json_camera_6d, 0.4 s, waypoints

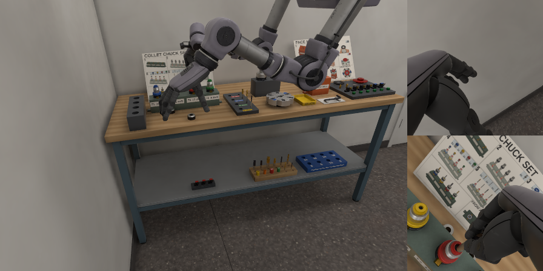R -71 -349 1301, 9 88 47, -43 -39 81, 2, tips 16 37 124, 21 51 126, 5 56 125, -12 43 56, -28 40 51. L -50 -70 679, 5 87 49, 98 -13 12, 96, tips 15 12 123, 26 -105 124, 5 -106 125, -16 -106 122, -40 -102 103. Base. Camera 1357, -5 -87 -49
{"right": {"position": [-0.071, -0.349, 1.301], "rotation": [-0.898, 0.274, -0.345, -0.431, -0.389, 0.814], "gripper": 0.002, "thumb": [0.016, 0.037, 0.124], "index": [0.021, 0.051, 0.126], "middle": [0.005, 0.056, 0.125], "ring": [-0.012, 0.043, 0.056], "little": [-0.028, 0.040, 0.051]}, "left": {"position": [-0.050, -0.070, 0.679], "rotation": [-0.168, -0.480, 0.861, 0.984, -0.126, 0.122], "gripper": 0.096, "thumb": [0.015, 0.012, 0.123], "index": [0.026, -0.105, 0.124], "middle": [0.005, -0.106, 0.125], "ring": [-0.016, -0.106, 0.122], "little": [-0.040, -0.102, 0.103]}, "base": [0.000, 0.000, 0.000]}

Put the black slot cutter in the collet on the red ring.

{"right": {"position": [-0.071, -0.348, 1.300], "rotation": [-0.900, 0.234, -0.367, -0.435, -0.430, 0.791], "gripper": 0.000, "thumb": [0.016, 0.048, 0.120], "index": [0.021, 0.047, 0.124], "middle": [0.005, 0.049, 0.122], "ring": [-0.012, 0.043, 0.056], "little": [-0.028, 0.040, 0.051]}, "left": {"position": [-0.050, -0.070, 0.679], "rotation": [-0.168, -0.480, 0.861, 0.985, -0.126, 0.122], "gripper": 0.096, "thumb": [0.015, 0.012, 0.123], "index": [0.026, -0.105, 0.124], "middle": [0.005, -0.106, 0.125], "ring": [-0.016, -0.106, 0.122], "little": [-0.040, -0.102, 0.103]}, "base": [0.000, 0.000, 0.000]}
